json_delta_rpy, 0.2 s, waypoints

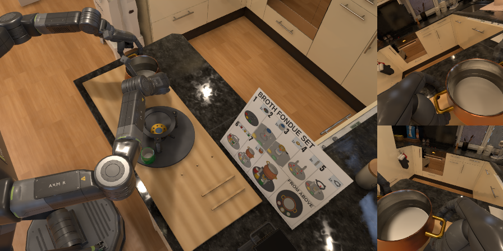R 612 12 182, 0 47 -88, 100 0 0, 34, tips 15 20 124, 24 75 126, 6 64 124, -10 42 56, -22 42 51. L 612 187 185, 0 -26 -97, -100 -1 0, 37, tips 15 -20 124, 24 -75 125, 6 -68 125, -10 -42 56, -22 -42 51. Base. Camera 312 -687 1074, 30 45 -84, 84 -54 0

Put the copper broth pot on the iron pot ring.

{"right": {"position": {"x": -12.4, "y": -44.1, "z": 12.3}, "rotation": {"roll": -0.1, "pitch": 0.2, "yaw": 0.3}, "grip": 0.20, "thumb": {"thumb_x": 0.9, "thumb_y": 11.8, "thumb_z": -2.3}, "index": {"index_x": -0.9, "index_y": -11.5, "index_z": -2.0}, "middle": {"middle_x": 0.0, "middle_y": -1.1, "middle_z": -0.4}, "ring": {"ring_x": -0.1, "ring_y": 0.2, "ring_z": -0.1}, "little": {"little_x": 0.6, "little_y": -0.8, "little_z": 0.5}}, "left": {"position": {"x": -12.3, "y": -43.9, "z": 12.1}, "rotation": {"roll": -0.1, "pitch": 0.0, "yaw": -0.1}, "grip": 0.23, "thumb": {"thumb_x": 1.4, "thumb_y": -12.9, "thumb_z": -2.1}, "index": {"index_x": -0.9, "index_y": 9.5, "index_z": -1.7}, "middle": {"middle_x": 0.1, "middle_y": 3.1, "middle_z": -0.3}, "ring": {"ring_x": 0.3, "ring_y": 0.2, "ring_z": 0.2}, "little": {"little_x": 0.7, "little_y": 0.8, "little_z": 0.5}}, "base": {"forward": 0.0, "left": -0.1, "turn_left": 0.0}}
